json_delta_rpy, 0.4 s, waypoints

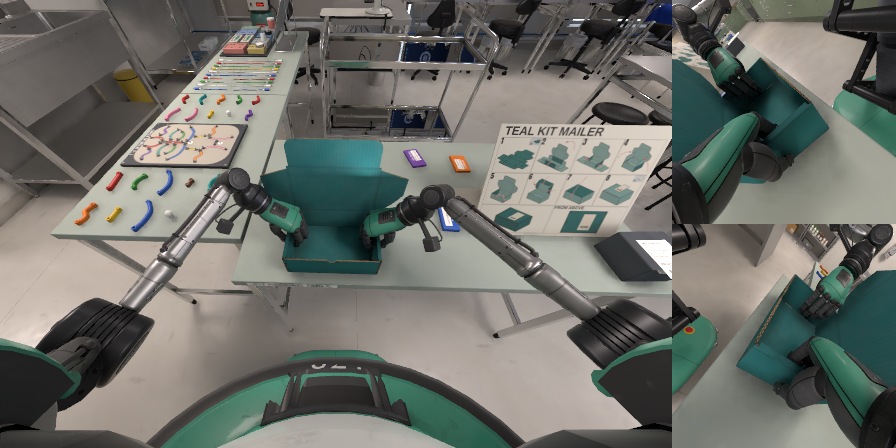R 418 -104 808, 1 0 -100, 9 100 0, 4, tips 15 35 123, 21 53 125, 4 54 125, -12 55 121, -27 56 109. L 435 124 806, 0 0 -100, 17 98 0, 3, tips 17 -40 123, 21 -59 125, 5 -58 124, -12 -55 122, -27 -56 109. Base. Head 0 50. Camera 107 0 1343, 59 0 -81, 0 -100 0

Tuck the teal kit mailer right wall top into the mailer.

{"right": {"position": {"x": 0.8, "y": -1.0, "z": -0.3}, "rotation": {"roll": -0.1, "pitch": -0.2, "yaw": -1.0}, "grip": 0.08, "thumb": {"thumb_x": -0.1, "thumb_y": -2.3, "thumb_z": 0.2}, "index": {"index_x": 0.7, "index_y": 3.0, "index_z": 0.2}, "middle": {"middle_x": -0.1, "middle_y": 2.7, "middle_z": 0.4}, "ring": {"ring_x": -0.2, "ring_y": 2.7, "ring_z": -0.1}, "little": {"little_x": 0.1, "little_y": 2.3, "little_z": 0.2}}, "left": {"position": {"x": 0.0, "y": 0.1, "z": -0.2}, "rotation": {"roll": -0.2, "pitch": -0.1, "yaw": -0.5}, "grip": 0.07, "thumb": {"thumb_x": -0.3, "thumb_y": 2.1, "thumb_z": 0.5}, "index": {"index_x": 0.6, "index_y": -3.0, "index_z": 0.2}, "middle": {"middle_x": -0.2, "middle_y": -2.8, "middle_z": 0.1}, "ring": {"ring_x": 0.1, "ring_y": -2.4, "ring_z": 0.3}, "little": {"little_x": 0.0, "little_y": -3.0, "little_z": 0.0}}, "base": {"forward": 0.2, "left": 0.0, "turn_left": 0.0}}
